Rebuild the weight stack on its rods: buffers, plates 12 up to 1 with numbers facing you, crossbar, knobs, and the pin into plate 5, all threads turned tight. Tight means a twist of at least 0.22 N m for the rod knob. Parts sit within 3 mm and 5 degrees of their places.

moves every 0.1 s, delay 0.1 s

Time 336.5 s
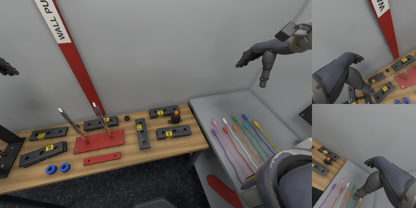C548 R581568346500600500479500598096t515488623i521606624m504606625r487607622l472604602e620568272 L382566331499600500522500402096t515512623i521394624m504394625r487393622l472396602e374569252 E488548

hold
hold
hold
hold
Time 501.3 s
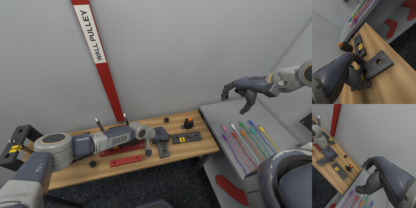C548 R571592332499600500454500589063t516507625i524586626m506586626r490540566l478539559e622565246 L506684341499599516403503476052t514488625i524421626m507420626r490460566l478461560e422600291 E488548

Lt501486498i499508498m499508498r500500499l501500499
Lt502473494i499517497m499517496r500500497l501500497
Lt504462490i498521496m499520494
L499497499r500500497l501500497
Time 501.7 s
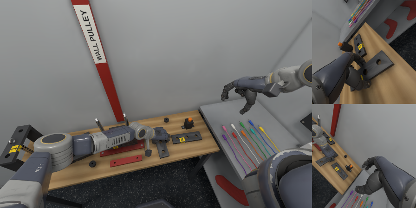C548 R571592332499600500454500589063t516507625i524586626m506586626r490540566l478539559e622565246 L506684340499599516403503476049t514486624i524422625m506422625r490460564l479461558e422600291 E488548

L499491499t504461489i498521496m499520494r500500497
L499481499r500500497l500500498e494486506
L499468498500498499500r500500497l500500498
L498455495500493499500e483478505
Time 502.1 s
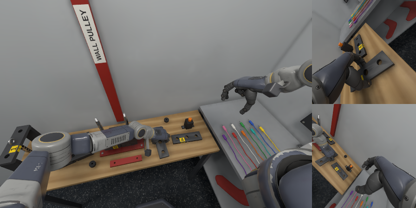C548 R571592332499600499454500589063t516507625i524586626m506586626r490540566l478539559e622565246 L506680340499599516403503476048t515487625i524423625m506423625r491460560l479461555e419594292 E488548

L496450491500488500500t502460488r500499497l500499498e479484499
L494448489500484500500
L493449489500482500500
L494449489500482500500m500519494r499499499l500499499
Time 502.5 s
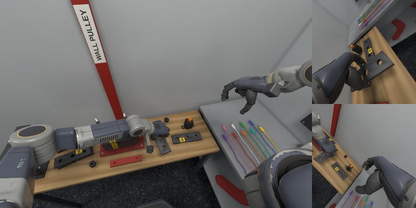C548 R571592332499600500454500589063t516507625i524586626m506586626r490540566l478539559e622565246 L504659337496599515409503458048t515486625i524423626m506423625r491459557l479460552e410589291 E488548

L494450489500482500500
L494450489500482500500
L494450488500482500500r500498499l500499499e500487505
L493450488500483500500e503483508
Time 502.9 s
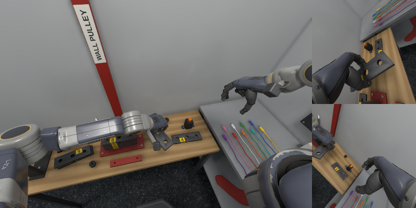C548 R572592332499600500454500589063t516507625i524586626m506586626r490540566l478539559e622565246 L501638332492599514425504434048t515486625i524423626m506423625r490458557l478459552e408586290 E488548

L494451488499483501500e506481511
L494452488499482501500e509479513
L493452488500482500500e509478512
L489456491500483500500e508477510
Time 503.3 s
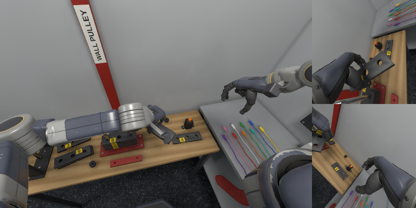C548 R572592332499600500454500589063t516507625i524586626m506586626r490540566l478539559e622565246 L498620329489599512442503418048t515486625i524423626m506423625r490457556l478458551e410580294 E488548

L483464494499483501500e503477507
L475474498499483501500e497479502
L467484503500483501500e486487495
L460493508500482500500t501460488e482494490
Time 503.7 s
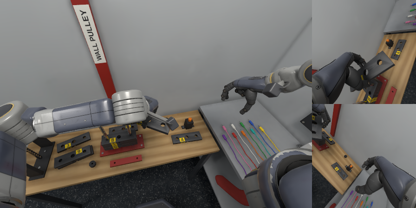C548 R571592332499600500454500589063t516507625i524586626m506586626r490540566l478539559e622564246 L488605327486599508469504405048t515486625i524423626m506423625r490457556l478458551e408569295 E488548

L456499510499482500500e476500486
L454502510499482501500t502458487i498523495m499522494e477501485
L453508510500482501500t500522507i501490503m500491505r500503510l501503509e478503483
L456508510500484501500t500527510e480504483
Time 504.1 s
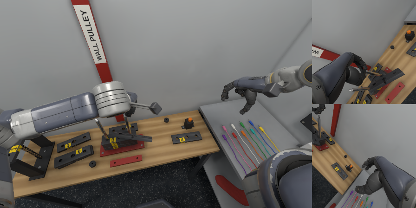C548 R572592332500600500454500589063t516507625i524586626m506586626r490540566l478539559e622565246 L469605332485599504497503400000t515450615i522442622m506441620r490457556l478458551e398570288 E488548

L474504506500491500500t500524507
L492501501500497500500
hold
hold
